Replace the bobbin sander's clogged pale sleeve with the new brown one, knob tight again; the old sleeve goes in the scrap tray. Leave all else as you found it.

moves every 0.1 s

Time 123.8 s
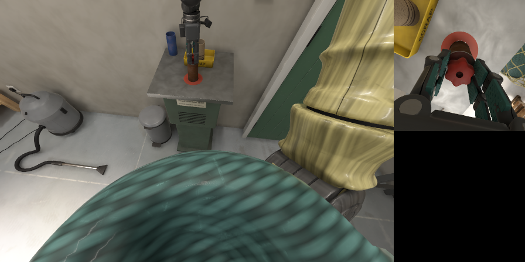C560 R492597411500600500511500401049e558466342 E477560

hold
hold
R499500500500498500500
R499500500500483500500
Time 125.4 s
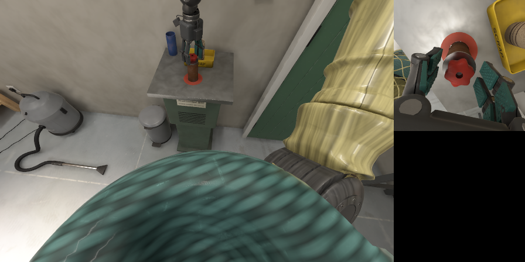C560 R492597411500600500569500572064e590493359 E477560

R500500500500449500500
R499500499500449499500
R499500499500449499500
R499500500500449500500
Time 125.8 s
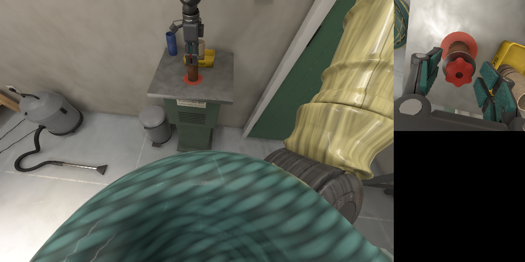C560 R492597411500600500500500600064e595501362 E477560

R500500500499449500500
R500500500499449500500
R499500499500450499500
R499500499501450500500
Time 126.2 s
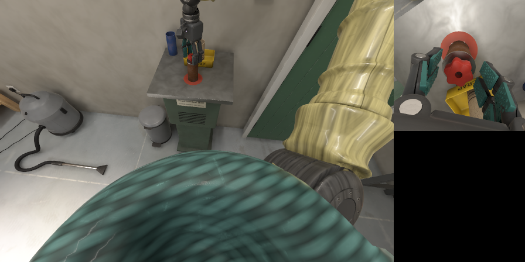C560 R492597411500600500431500572064e599509365 E477560

R500500499500450500500
R500499500500466500500
hold
R499500499500498500500
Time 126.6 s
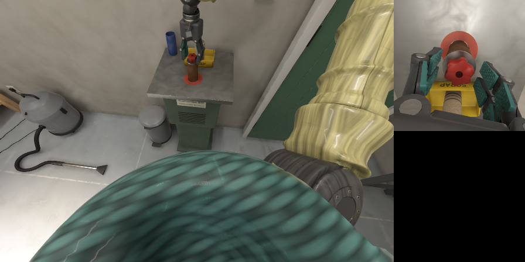C560 R492597411500600500408500540064e600513366 E477560

hold
R500500500500500500460
R500499500500500500460
R500499500500500500460
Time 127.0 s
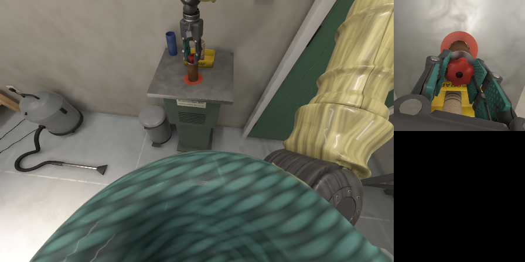C560 R492598411500600500408500540037e601513366 E477560

R499499499500500500461
R499499499500502500500
R499499499500518500500
R499499499500538500500
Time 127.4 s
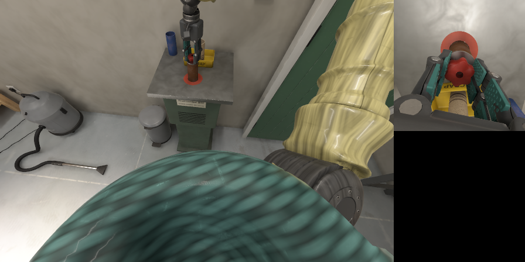C560 R492598411500600500417500556037e600512366 E477560

R499500499500549500500
R499500500500552500500
R499500500500552500500
R499500500500552500500
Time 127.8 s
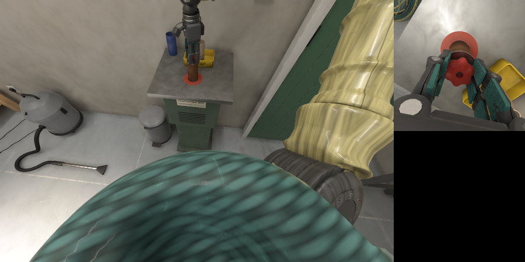C560 R492598411500600500479500598037e597506364 E477560

R499500500500552501500e490480492
R499500500500553501500
R499500500500552500500
R499500500500552500500
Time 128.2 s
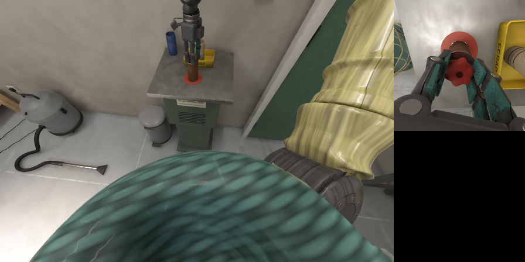C560 R492598411500600500554500584037e593497361 E477560

R499500500501552500500
R499500500501552500500
R499500500500552500500
R499500501501552500500
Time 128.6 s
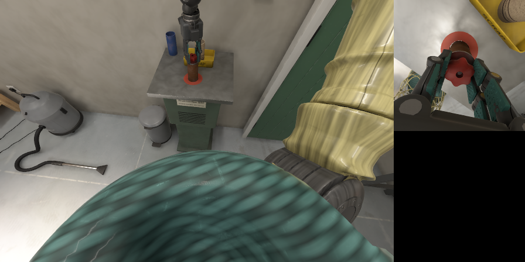C560 R492598411500600499598500522037e587489357 E477560

R499500501501552500500
R499500501501553500500
R499500501501552500500e474474485
R499500501501552500500
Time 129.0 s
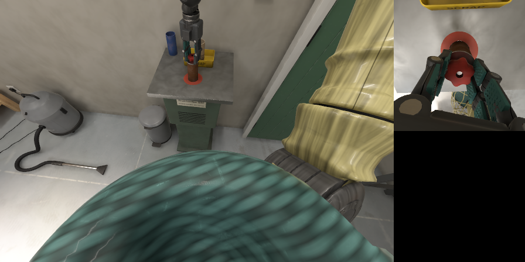C560 R492598411500600499585500447037e577479352 E477560

R499500500501552500500
R499500500501551500500
R500500500501545500500
R500500500501538500500e487491493
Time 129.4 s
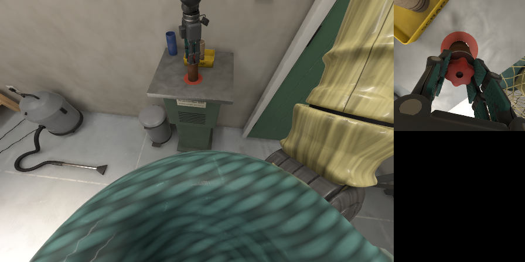C560 R492598411500600499530500405037e565470346 E477560

R500500500501529500500
R500500500501522500500
R500500500501513500500
R499500500501506500500
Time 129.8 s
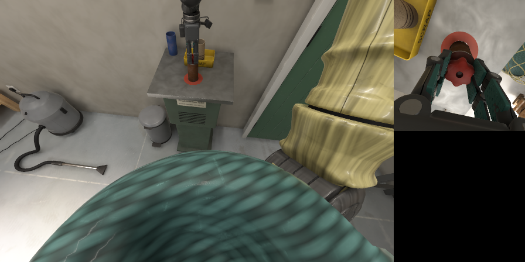C560 R492598411500600500507500400037e563468345 E477560

R500500500500504500500
hold
R500500500500504500540
R500500500500504500540
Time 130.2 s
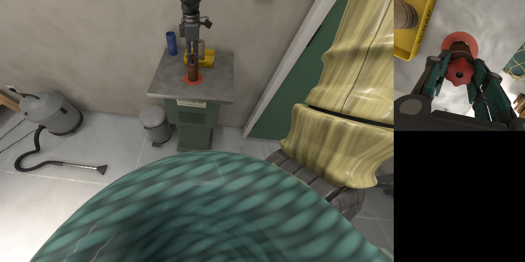C560 R492598411500600500505500400045e562468344 E477560

R500500500500503500540
R499499500500501500528
R499499500500501500500
hold
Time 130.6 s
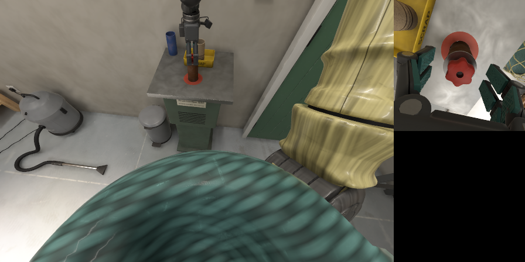C560 R492598411500600500503500400084e562468344 E477560

R500499499
R500489499
R500476499
R499465497e522497492
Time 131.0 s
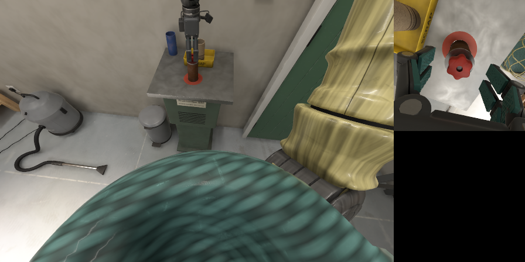C560 R492591411500600500503500400084e563466342 E477560

R499460495e526498491
R500458492e519492484
R498459486e517491482
R496464483e521497489
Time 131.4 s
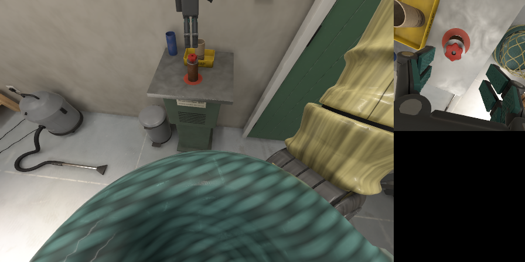C560 R491573406500600500503500400084e573463336 E477560

R499473486e518499492
R501485493e509499495
Re502500498
hold
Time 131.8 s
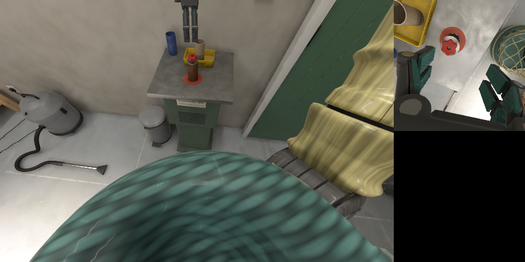C560 R491567404500600500503500400084e578463333 E477560

hold
hold
hold
hold
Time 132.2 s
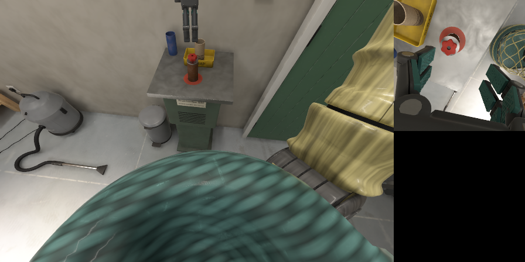C560 R491568404500600500503500400084e577463333 E477560

hold
hold
hold
hold
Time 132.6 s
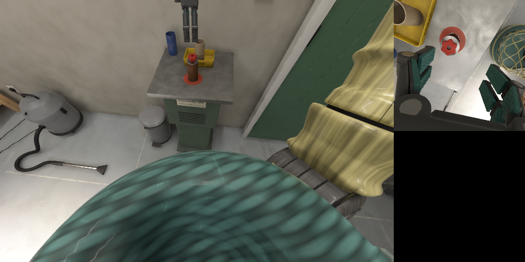C560 R491568404500600500503500400084e577463333 E477560

hold
hold
hold
hold
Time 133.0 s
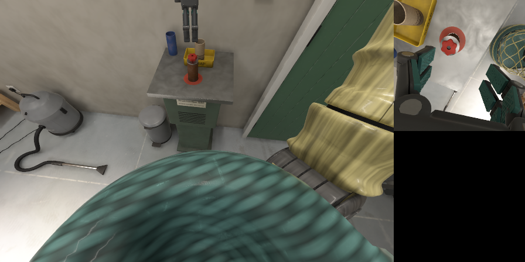C560 R491568404500600500503500400084e577463333 E477560

done
